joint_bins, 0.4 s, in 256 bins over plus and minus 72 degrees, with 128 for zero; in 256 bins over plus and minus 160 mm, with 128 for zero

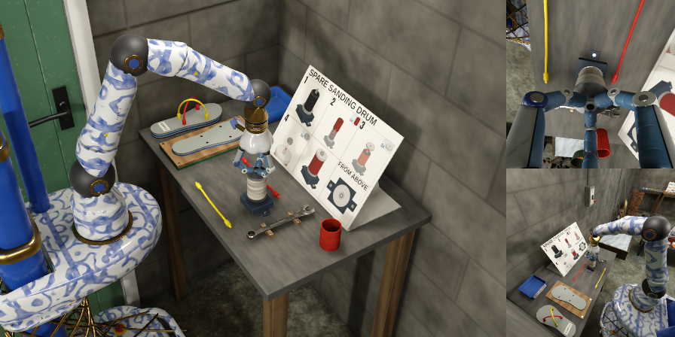R joints 3 18 -14 106 5 56 0, 474 -113 121, 0 -1 -100, 94 -33 1, 12, tips 0 -15 132, 12 7 132, -12 7 132. Torso joints 492. Base. Camera -240 -1244 1248, 41 65 -64, 85 -53 0

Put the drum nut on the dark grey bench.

131 128 132 128 127 128 109 0 128 128 128 128 129 128 128 128 128 128 128 128 128
